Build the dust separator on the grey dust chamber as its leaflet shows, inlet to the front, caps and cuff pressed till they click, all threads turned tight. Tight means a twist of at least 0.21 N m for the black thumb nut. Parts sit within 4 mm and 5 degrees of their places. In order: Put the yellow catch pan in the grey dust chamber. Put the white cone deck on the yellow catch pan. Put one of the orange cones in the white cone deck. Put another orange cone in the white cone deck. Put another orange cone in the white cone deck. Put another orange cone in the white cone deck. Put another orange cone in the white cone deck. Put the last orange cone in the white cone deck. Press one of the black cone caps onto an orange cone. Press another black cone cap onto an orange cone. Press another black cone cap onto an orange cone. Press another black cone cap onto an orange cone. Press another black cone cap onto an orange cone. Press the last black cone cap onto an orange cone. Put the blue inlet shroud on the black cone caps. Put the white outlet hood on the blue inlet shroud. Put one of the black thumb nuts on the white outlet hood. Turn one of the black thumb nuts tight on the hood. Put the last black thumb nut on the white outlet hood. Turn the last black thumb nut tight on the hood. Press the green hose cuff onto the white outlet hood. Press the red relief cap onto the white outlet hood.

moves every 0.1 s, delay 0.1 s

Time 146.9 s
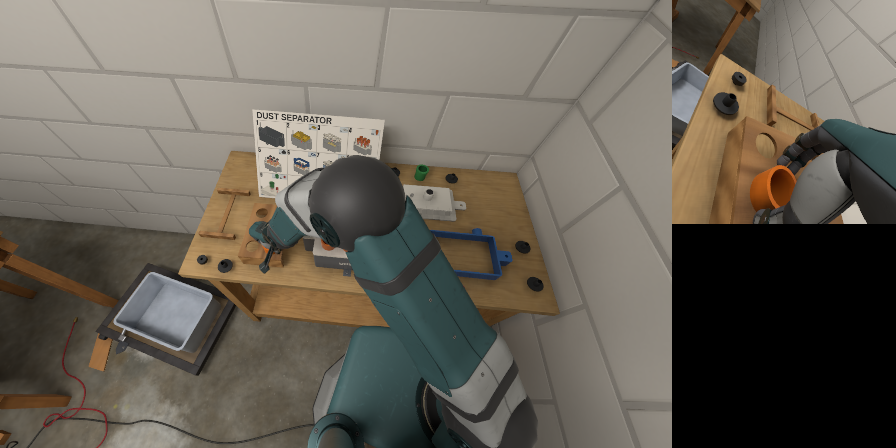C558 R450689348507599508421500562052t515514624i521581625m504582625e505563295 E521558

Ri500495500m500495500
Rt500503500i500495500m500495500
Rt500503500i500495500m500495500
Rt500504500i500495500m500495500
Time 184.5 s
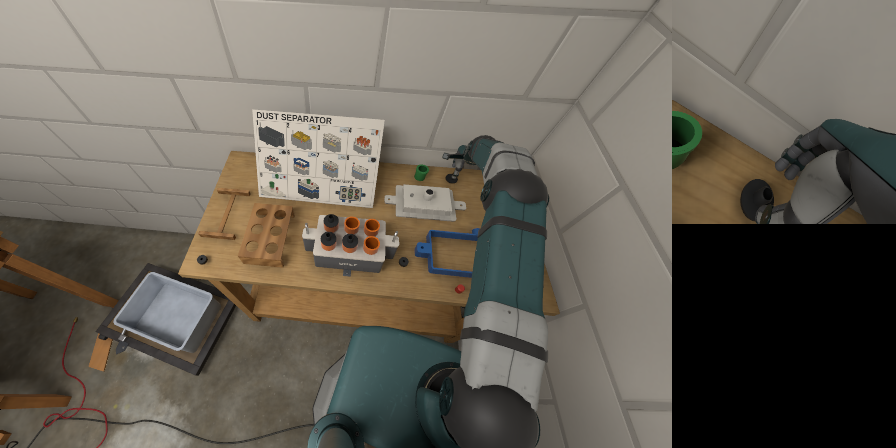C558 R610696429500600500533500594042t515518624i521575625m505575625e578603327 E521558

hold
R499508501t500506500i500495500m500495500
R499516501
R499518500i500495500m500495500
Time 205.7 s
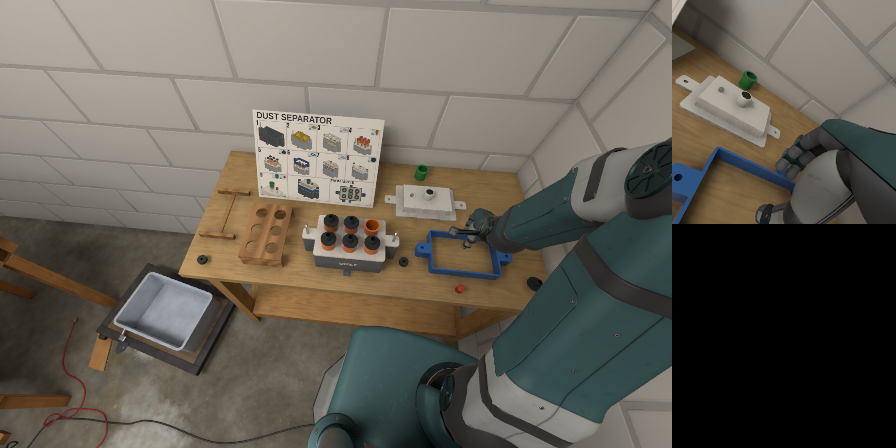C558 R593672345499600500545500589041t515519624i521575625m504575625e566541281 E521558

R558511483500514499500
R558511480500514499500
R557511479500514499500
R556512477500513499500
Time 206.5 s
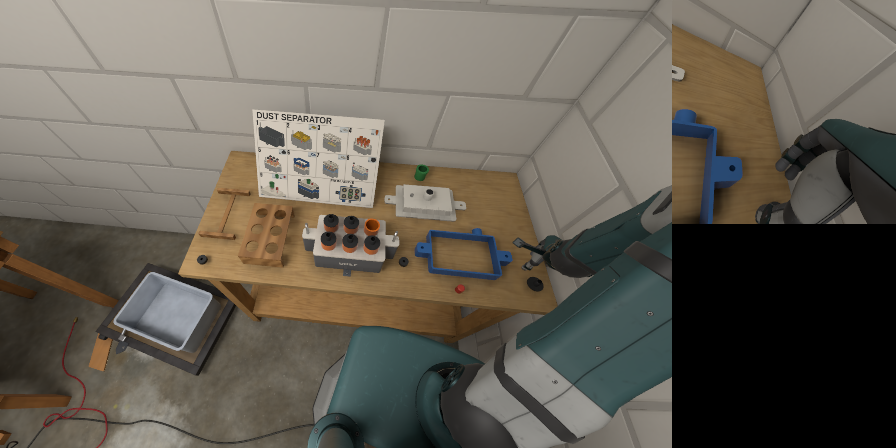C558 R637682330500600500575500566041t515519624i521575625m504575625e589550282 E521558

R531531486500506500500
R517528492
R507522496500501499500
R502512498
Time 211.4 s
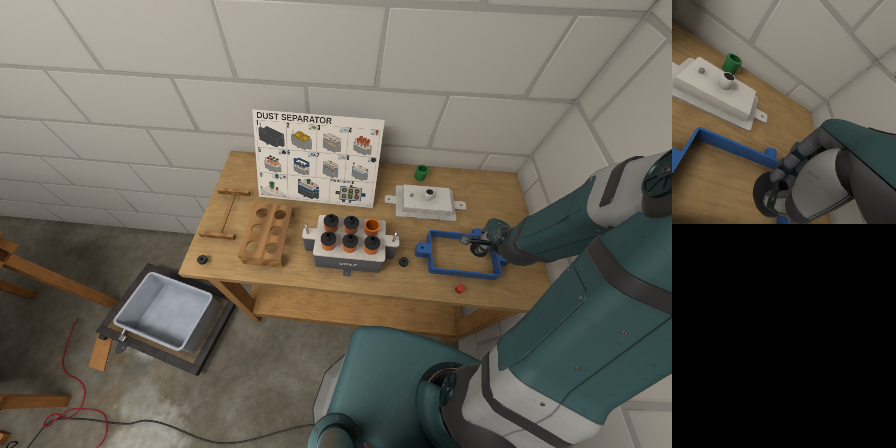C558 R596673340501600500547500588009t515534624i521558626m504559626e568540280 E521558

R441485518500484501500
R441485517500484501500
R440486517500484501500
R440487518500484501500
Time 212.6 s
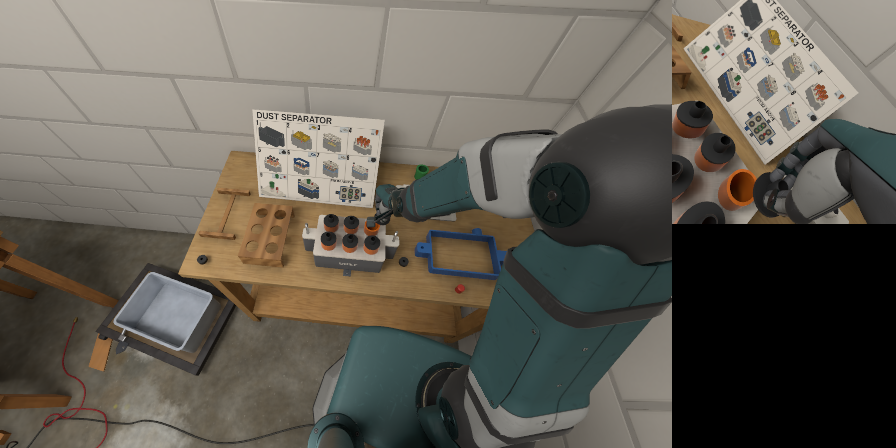C558 R530665359501600500485500599009t515534624i521558626m504559626e545539282 E521558

R493522501
R497515500t500510497i500493497m500495498
R499507500
hold
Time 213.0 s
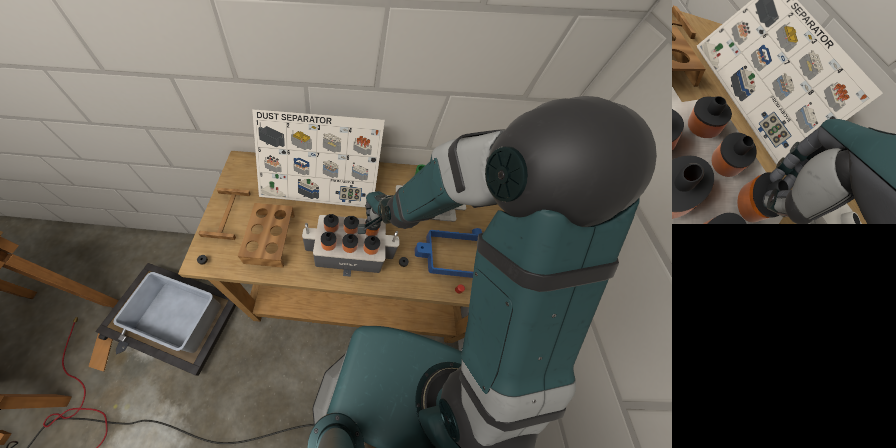C558 R526673360500600500482500598009t515534624i521558625m504559626e542544290 E521558

hold
R500505500
R500510500
R500513500
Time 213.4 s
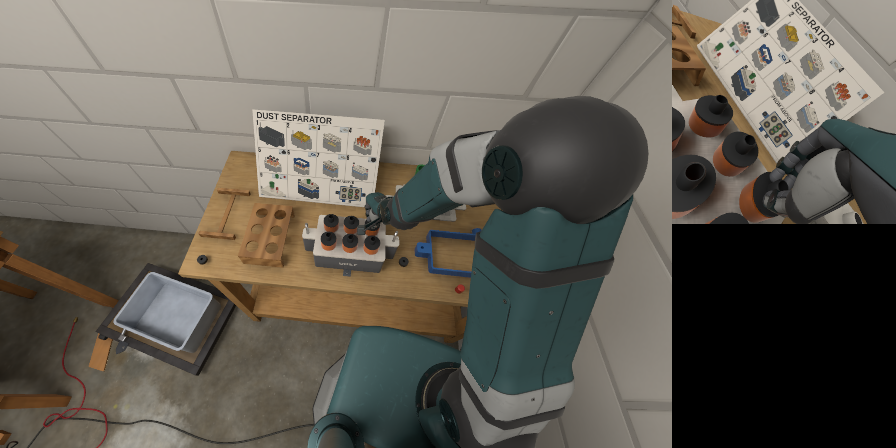C558 R526674360500600500482500598010t515534624i521558625m504559625e542544291 E521558

R501515499t501513496
R501514500t502515495i499493497
Rt502516495i499492497
R501510500
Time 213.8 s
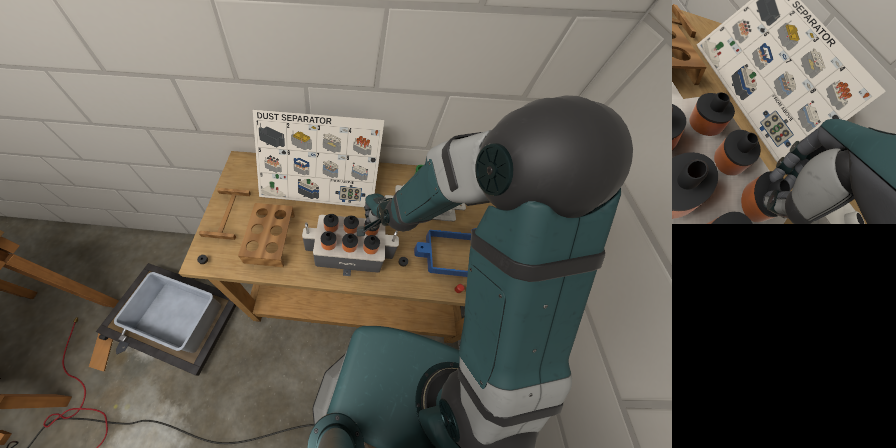C558 R525676361500600500482500598009t515534624i521557625m504558625e542545294 E521558

R501506499
R501502499500500500500
R501499500t501512497i500494498m500496499
R501499500t500504499i500498499m500498499
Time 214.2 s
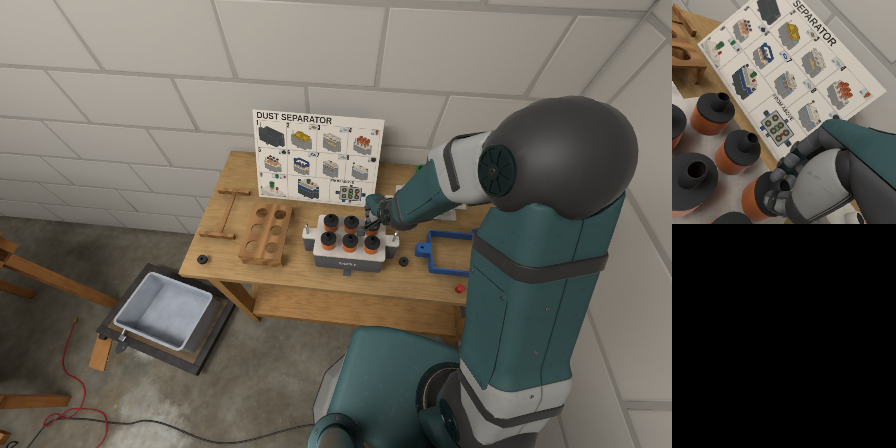C558 R526675360500600500482500598009t515534624i521558625m504559625e542545292 E521558

Rt500498500i500501500m500501500
Rt500496500i500503500m500503500
Rt500495500i500504500m500505500
hold
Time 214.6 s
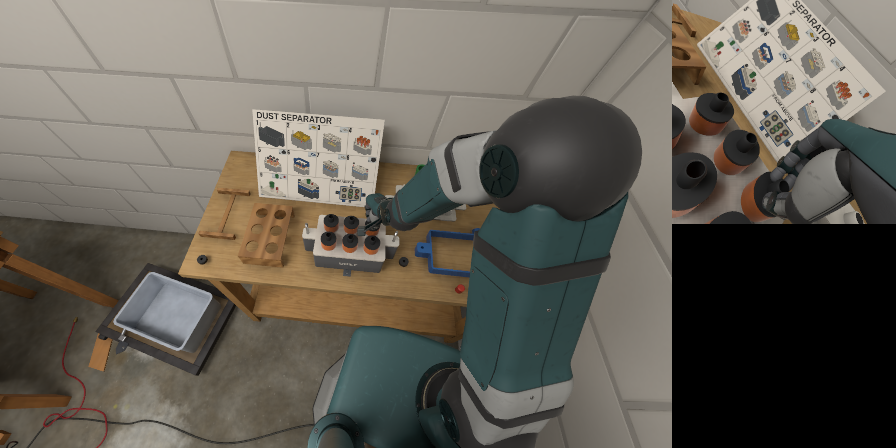C558 R526675360500600500482500598013t515532624i521559625m504560625e542545291 E521558

Rt500498500i500503500m500504500
Ri500503500
hold
Rt500499500i500502501
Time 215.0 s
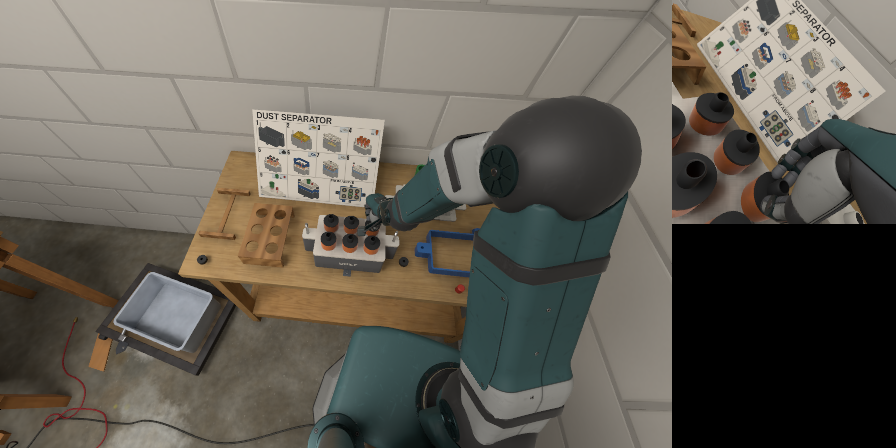C558 R526675360500600500482500598021t515528624i521563625m504565625e542545291 E521558

hold
hold
R500489500t500494500i500506500m501506500
R503478499
R516475493500504500500
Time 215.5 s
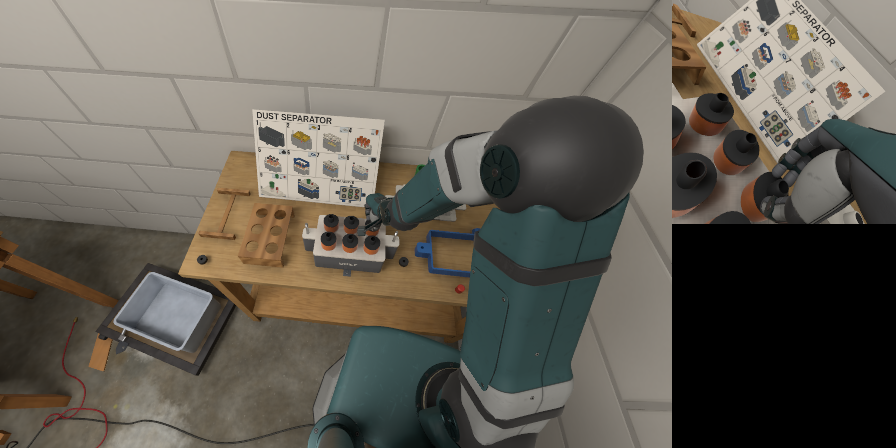C558 R526674360500600500482500598024t515527624i521566626m504567625e542544290 E521558

R529479489499508501500
R527488491497513504500
R518496495495515507500
R512500498494516508500
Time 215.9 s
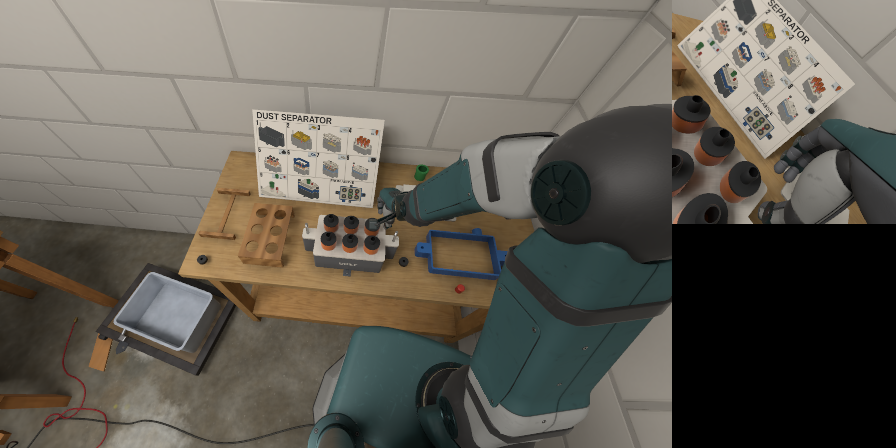C558 R534665357497600499493501600034t515522624i521571626m505572626e546539281 E521558

R512500498495517508500
R513501497495518509500
R513501496495517508500
R513501497495517508500
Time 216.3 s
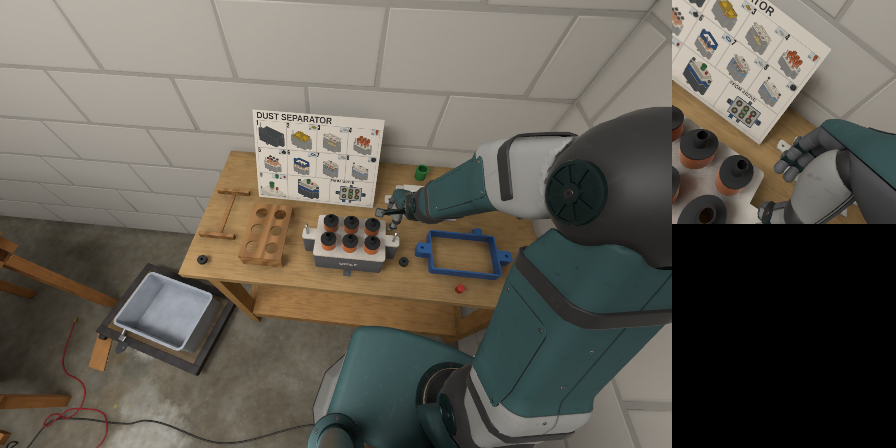C558 R538665355484598493517509598034t515522624i521571626m505572626e548538280 E521558

R514502497495517508500
R514502496495517507500
R514502496495517507500
R514502495495518507500
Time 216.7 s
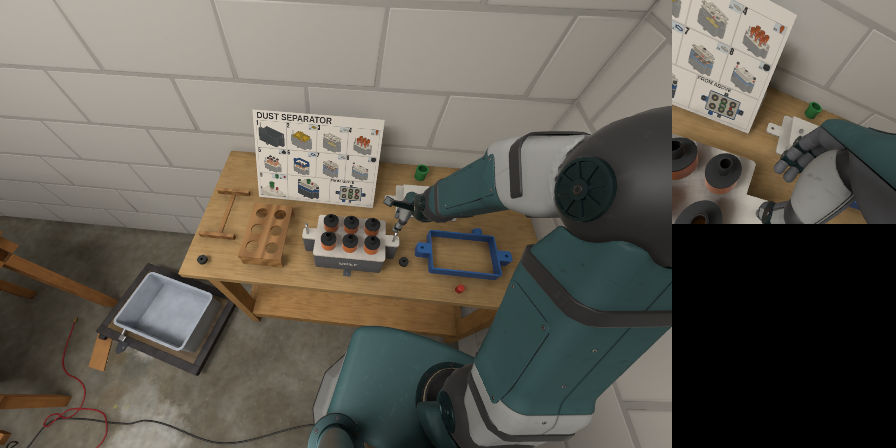C558 R543666354471595492539519590034t515522624i521571626m505572626e550538280 E521558

R515503495496518507500
R515503495496518507500
R516503494496518506500
R516503494496518506500
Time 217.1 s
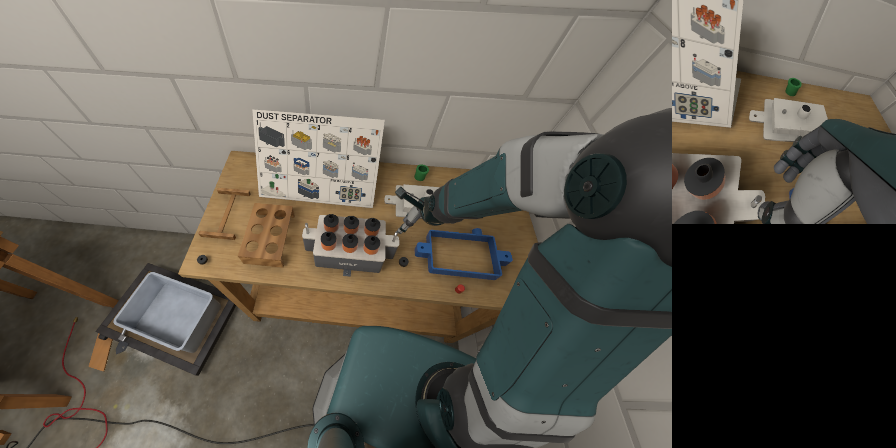C558 R548666352459591496558530576034t515522624i521571626m505572626e552538280 E521558

R516503494496518506500
R515504494496518506500
R516504494496518506500
R516504493496518506500
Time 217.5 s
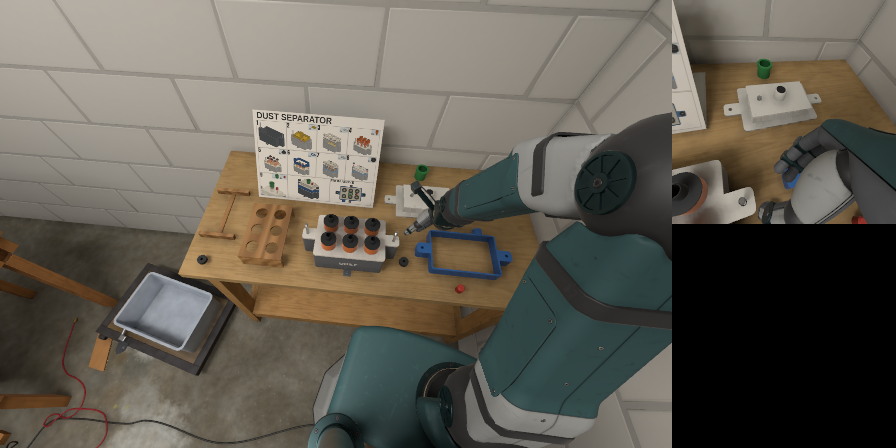C558 R553668350451587502572539556034t515522624i521571626m505572626e554539280 E521558

R516504493496519505500
R516504493497518505500
R517505493497518505500
R517505493497519505500
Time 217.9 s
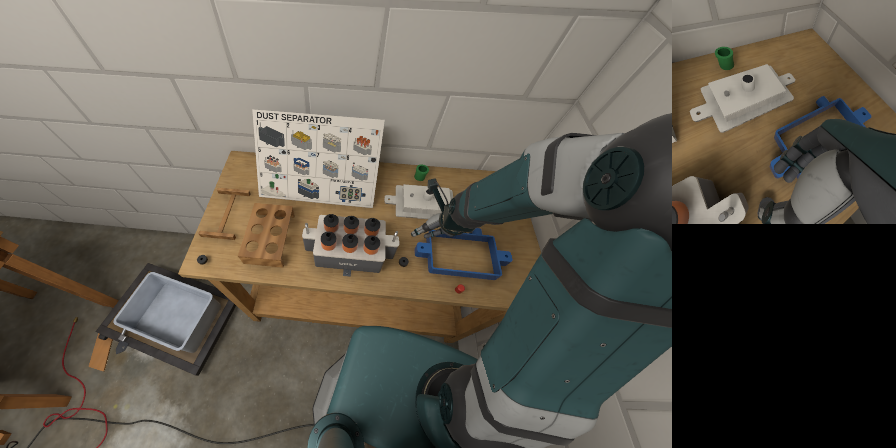C558 R559669347446583512581548533034t515522624i521571626m505572626e556539280 E521558

R515504493496518505500
R510502495497511503500
R505501498
hold
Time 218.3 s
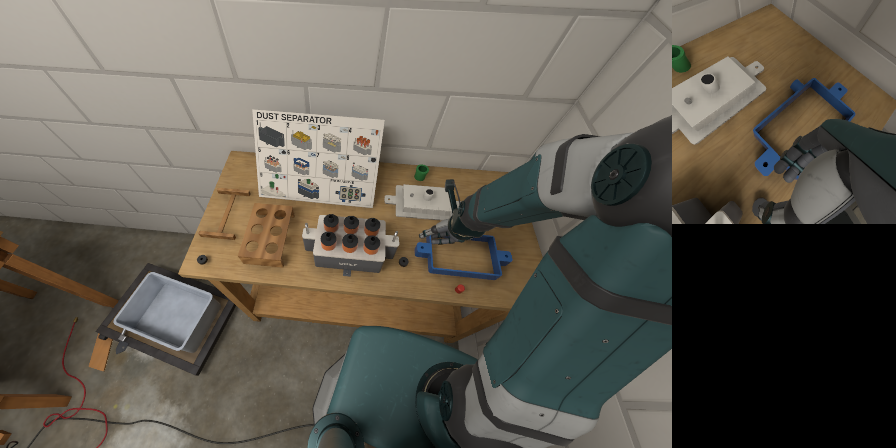C558 R564671345445580521583554512034t515522624i521571626m505572626e558539281 E521558

hold
R506501497499507502500
R512503494498515503500
R515505493497519504500
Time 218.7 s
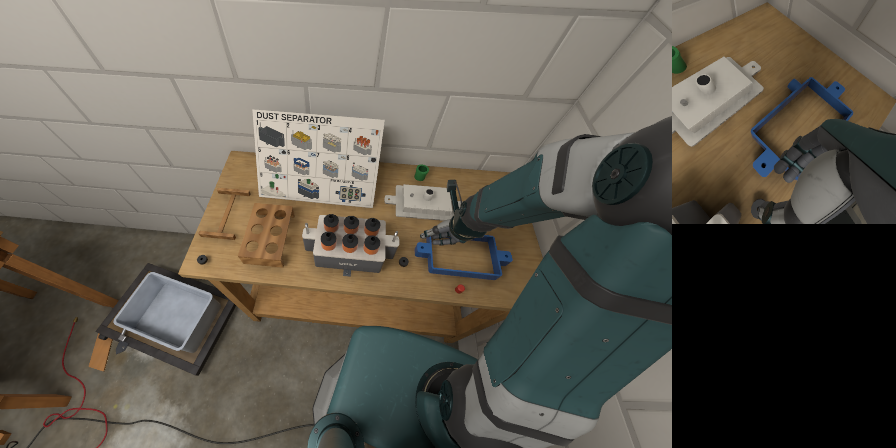C558 R566671345445580523583555508034t515522624i521571626m505572626e559539281 E521558

R515505493496519504500
R514504493496519504500
R514504493497519504500
R514504493497519504500
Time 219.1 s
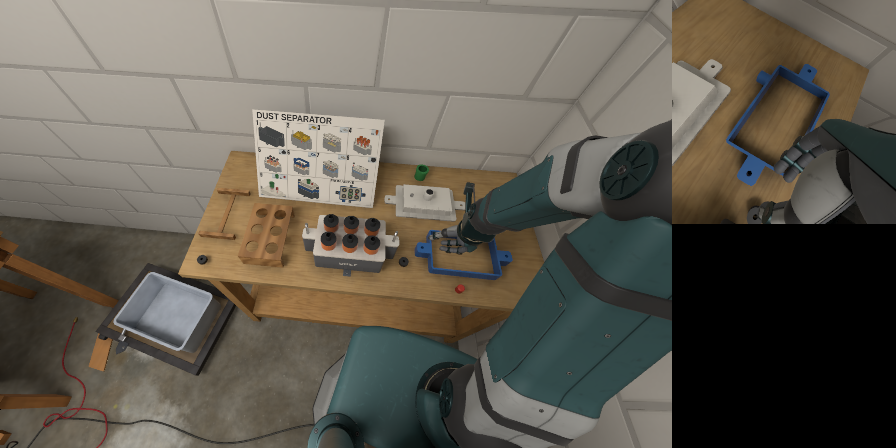C558 R571673342448578534578560483034t515522624i521571626m505572626e561540282 E521558

R514504493496519504500
R514504493496519504500
R513505493496519503500
R512505494496519503500
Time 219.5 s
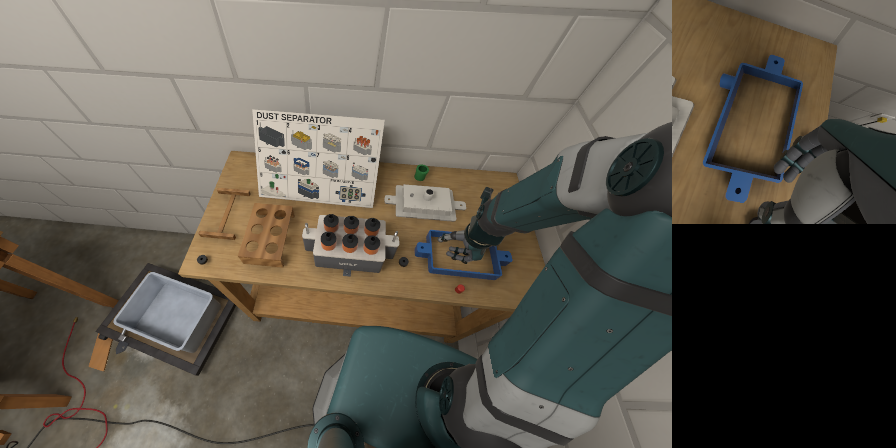C558 R577674340454578543567562459034t515522624i521571626m505572626e563541283 E521558

R511504495496519503500
R511504495496519503500
R511504494496519502500
R510504495496519502500
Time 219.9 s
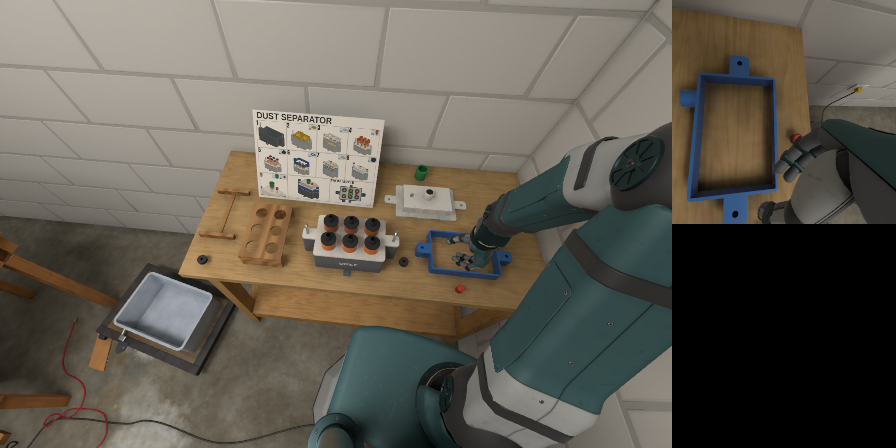C558 R582676338464579550550562439034t515522624i521571626m505572626e566542284 E521558

R510504495495519502500
R509505496495519502500
R509505496495519502500
R508504496495519501500
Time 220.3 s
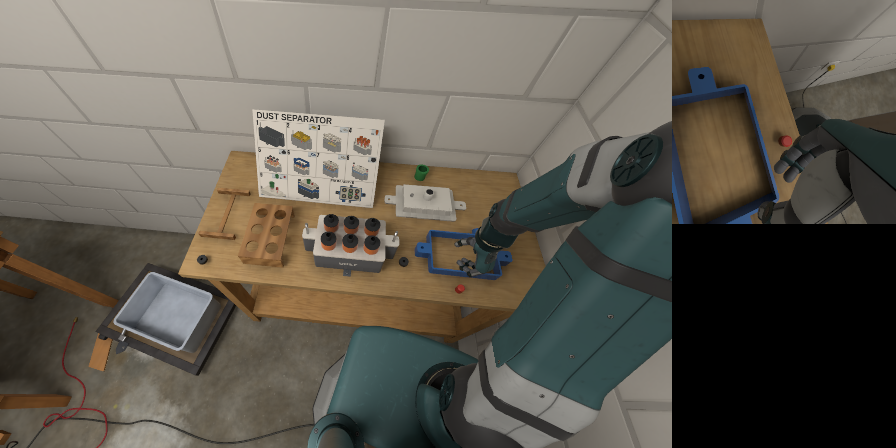C558 R587678336476581554529558424034t515522624i521571626m505572626e568543286 E521558

R509505496495518501500
R511507495495518501500
R515511495496517501500
R519520493498514500500
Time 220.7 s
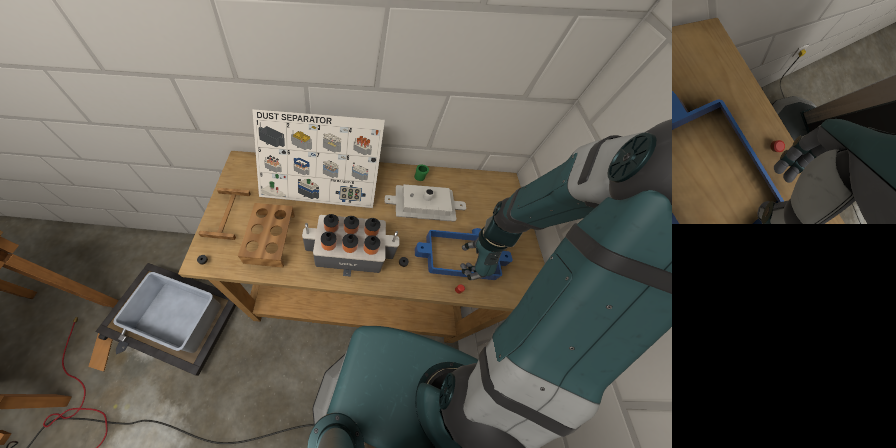C558 R592681334489585552506553415034t515522624i521571626m505572626e571546289 E521558

R522529492499510500500
R515528494500506500500
R506522498
R499512500
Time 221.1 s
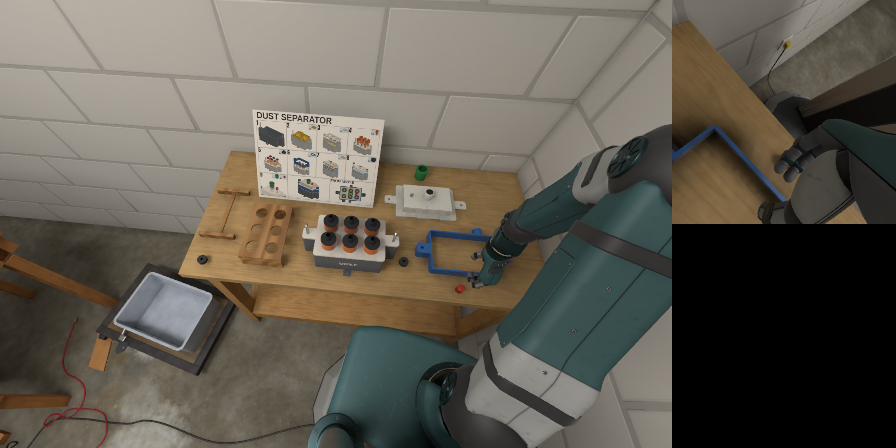C558 R599691331497586551493551414034t515522624i521571626m505572626e578552295 E521558

hold
hold
hold
R501507500t500505500i500494500m500495500
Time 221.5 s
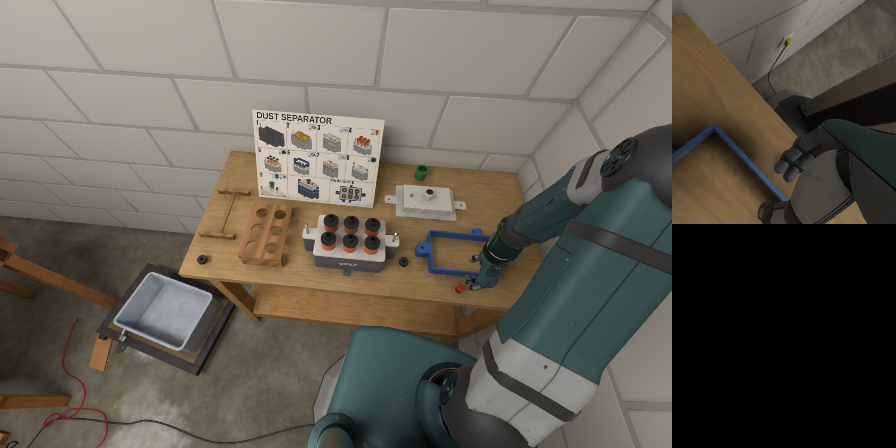C558 R599694331498586551493551414034t515522624i521571626m505572626e580554297 E521558

R501514500
R501518500m500495500
R500518500t500501500m500499500
R500515499t501505499i500496499m500498499
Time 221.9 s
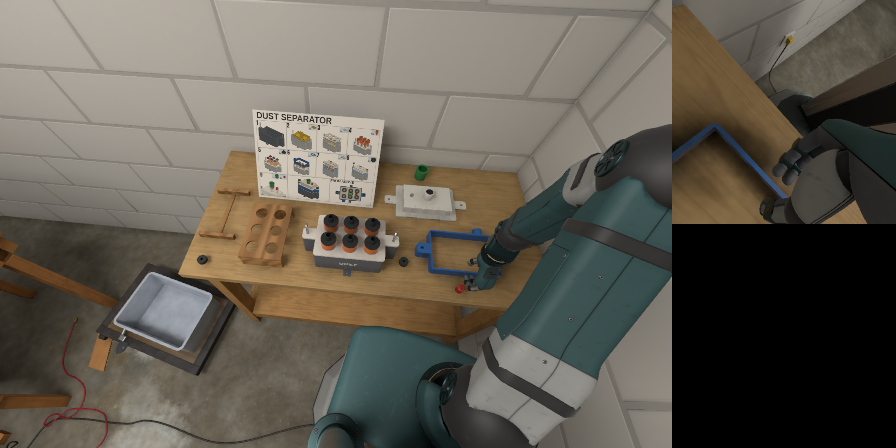C558 R600699331498586551493551414025t515527624i521566626m505567626e581557299 E521558

R500511500t500501500i500498500
R500506500t501506499i500495499m500497499
Rt501510498i500494498m500496499
Rt500499501i500502500m500500501
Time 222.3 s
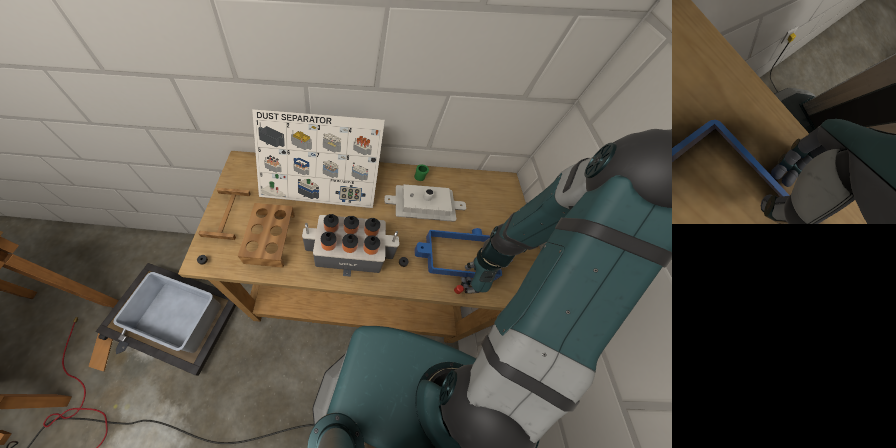C558 R600704331498586551493551414020t515529624i521563625m505565625e583561302 E521558

R500500500t499500501i500498501m500497501
Rt499494502i500500502m500497501
Ri500497500m500495500
Rt500498500i500494500m499495500
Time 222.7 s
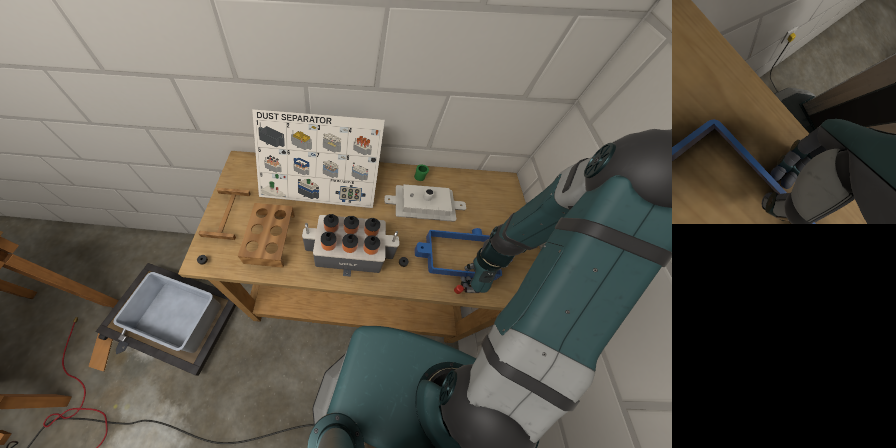C558 R600704331498586551493551414015t515531624i521561626m505562625e583561302 E521558

Ri500494500m499495500
Ri500498500m500495500
Ri500501499m500494500
Rm500494500
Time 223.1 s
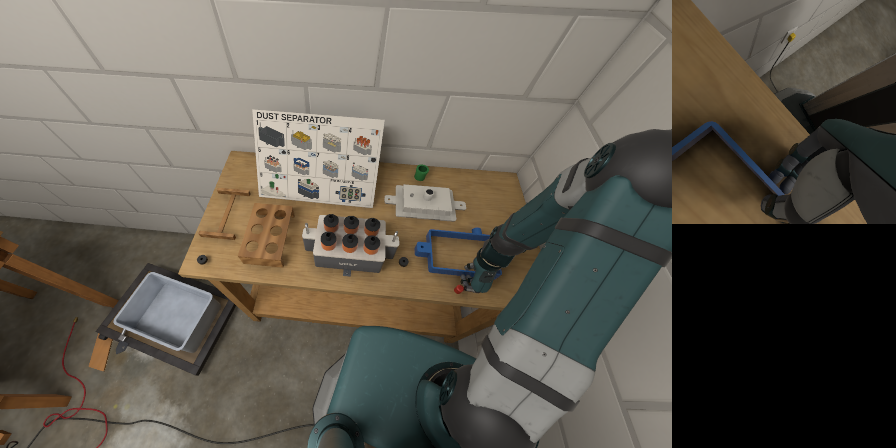C558 R600704331498586551493551414012t515529624i521556626m504556626e583561302 E521558

Rt500504499i500495499m500499499
Rt500507498i500492498m500500498
Rt500508498
Rt501507498i499495498m500499499
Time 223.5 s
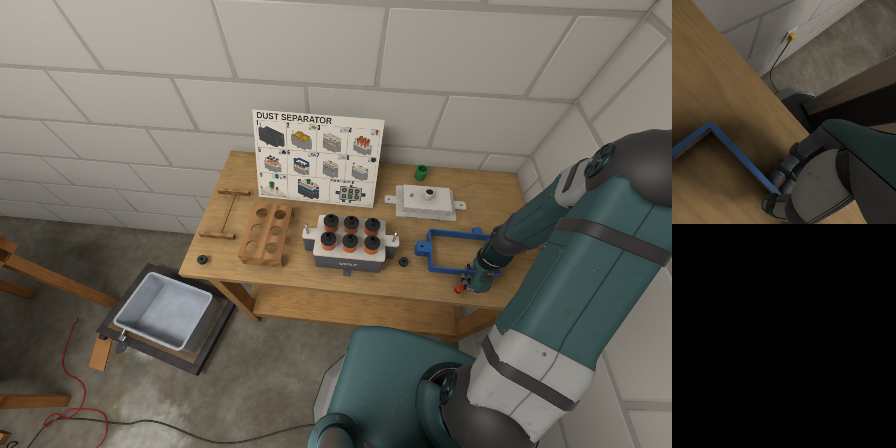C558 R600704331498586552493551414007t515531624i521554625m504553625e583561302 E521558

R500499499t501508499i499495499
R500493500t501508498i499494498
R500488500t501509498i500493498m500498500
R500490500t501511497i499491497m501497499
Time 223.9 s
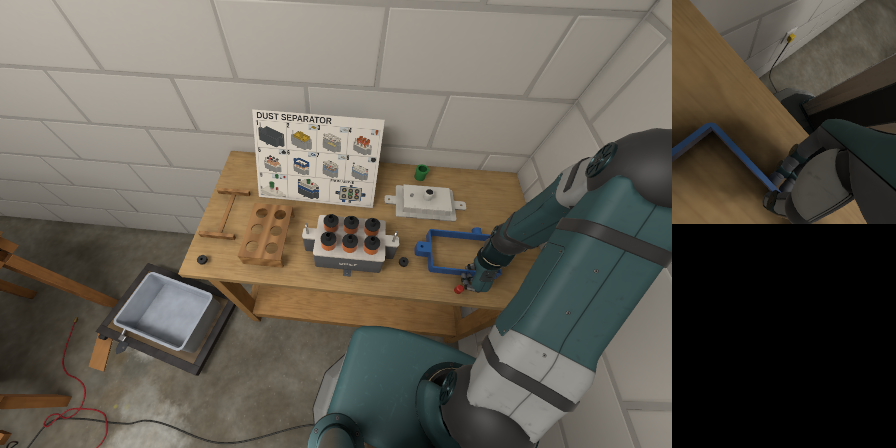C558 R600702331497586551493551414005t515533624i521553625m504553624e583560302 E521558

R501495499t501512497i499490497m501496499
Rt501514496i499490496
hold
R500499500
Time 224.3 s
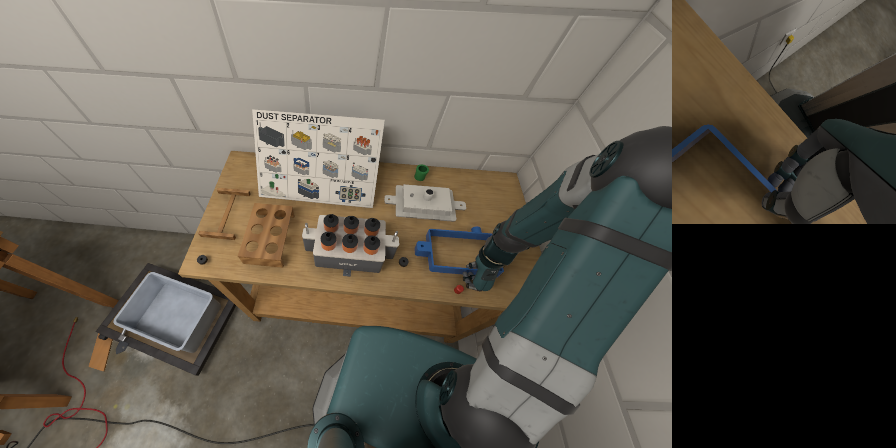C558 R600700331497586551493551414005t515532624i521552625m505553625e582559300 E521558

hold
R500493500
R501483499
R499470499
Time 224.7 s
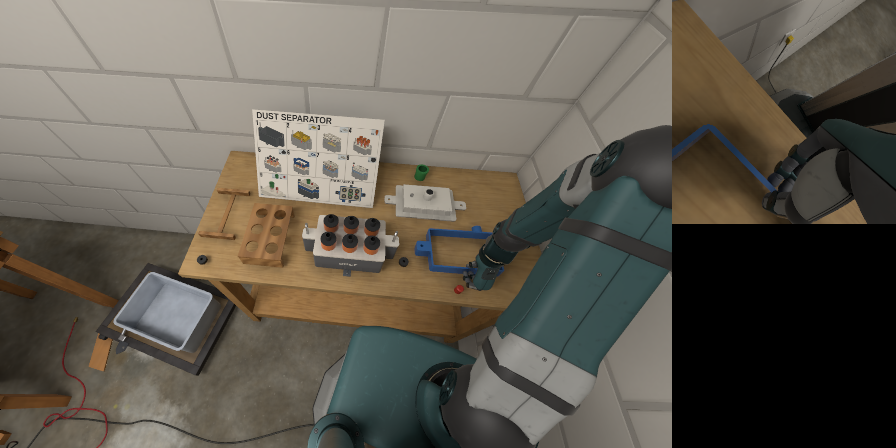C558 R599699331497586551493551414005t515532624i521552625m505553625e582558300 E521558

R497458499501499500500
R493450500501498500500
R489447499501496500500
R483447499501495500500
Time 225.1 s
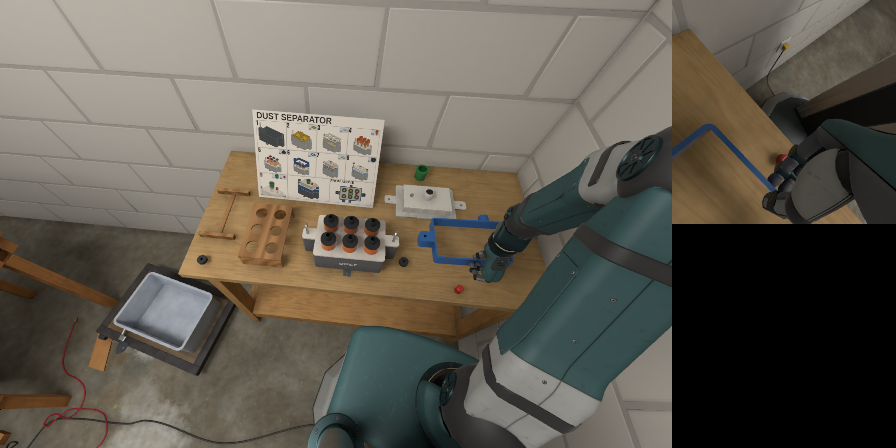C558 R597681331497586551494551414005t515532624i521552625m505553625e575548290 E521558

R478448500501493500500
R471452500500491500500m500496498
R465457500500489500500
R460463500500487500500
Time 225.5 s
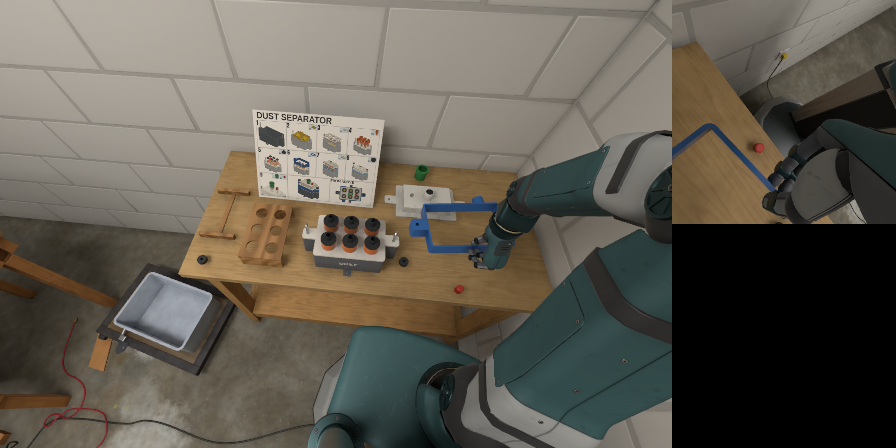C558 R586660331491586551503551414005t515532624i521552625m505553625e563537274 E521558

R456469500500485500500
R453476500501483500500
R450482500501482500500
R449487500500481500500
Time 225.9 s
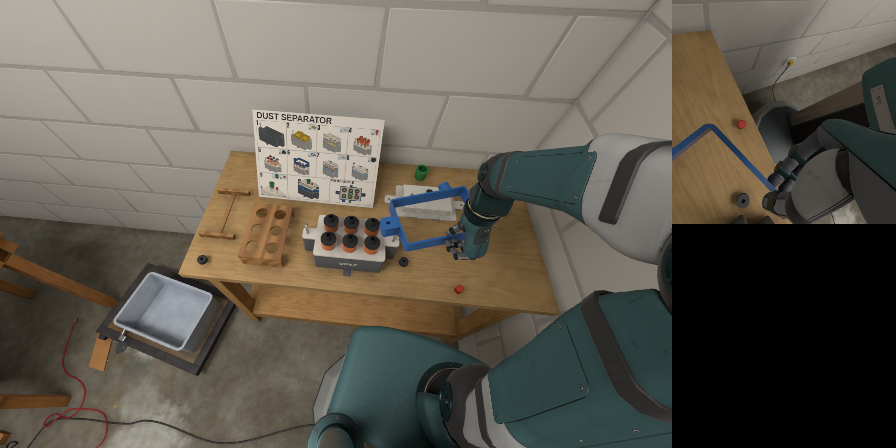C558 R566648331481586548522552417005t515532624i521552625m505553625e553533262 E521558

R449491500500480500500
R449495501501480500500
R448497501501480500500
R448498502500480500500
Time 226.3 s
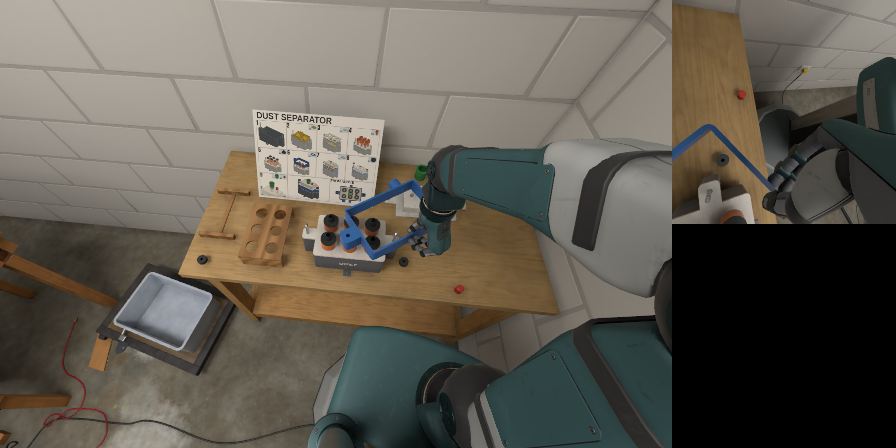C558 R542645331469586541543551426005t515532624i521552625m505553625e550533258 E521558

R448499502500480500500
R447501503501481500500
R447501503501482500500
R447501503501483500500
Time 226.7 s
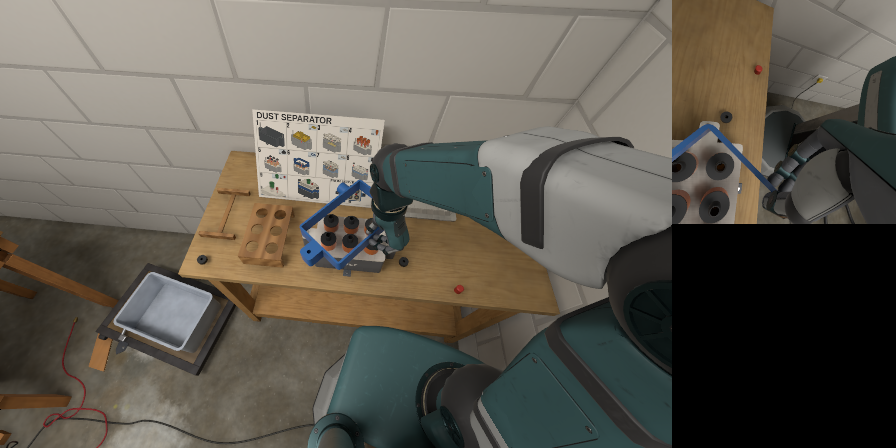C558 R519645331459586530562551440005t515532624i521552625m505553625e546533261 E521558

R447502503501484500500
R446505503501484501500i499492497m500495497
R446507503501485501500
R449510503501487501500
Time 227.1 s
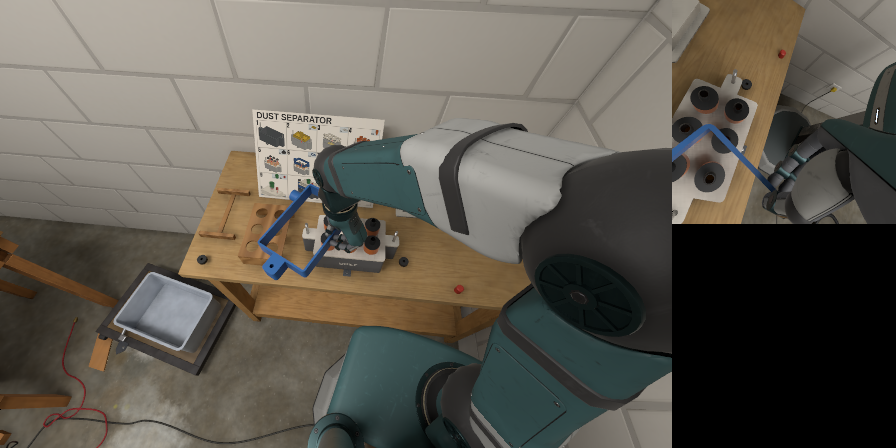C558 R495647331453586520574551455005t515532624i521552625m504553625e538535268 E521558

R455514503501489501500
R466516502501492501500
R480516502501495500500
R491513502
